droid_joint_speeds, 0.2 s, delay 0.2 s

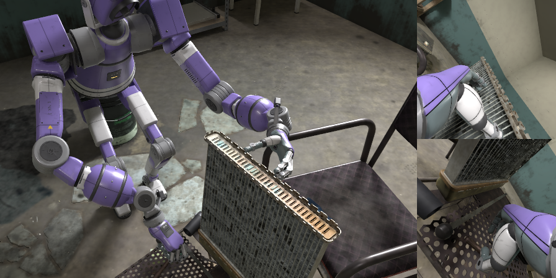R joints 99 26 -99 74 -158 42 -126, 633 -97 445, 11 -22 -97, 90 44 0, 19, tips 16 23 106, 17 71 107, 6 43 74, -10 40 66. L joints 76 20 0 74 97 -51 25, 719 161 820, 15 -98 11, -99 -15 0, 90, tips 15 6 124, 21 -100 125, 4 -100 125, -12 -100 121. Torso joints 178. Camera 1203 -295 1495, -63 38 -68, 52 85 -1

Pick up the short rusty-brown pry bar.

[-0.11, -0.07, 0.01, -0.24, -0.09, -0.12, 0.06, 0.83, 0.002, 0.015, -0.004, 0.003, -0.013, -0.003, 0.000, 0.000, -0.005, -0.001, 0.000, -0.008, 0.00, 0.00, 0.00, 0.00, 0.00, 0.00, 0.00, 0.06, 0.000, 0.000, 0.000, 0.000, 0.000, 0.000, 0.000, 0.000, 0.000, 0.000, 0.000, 0.000, 0.000]
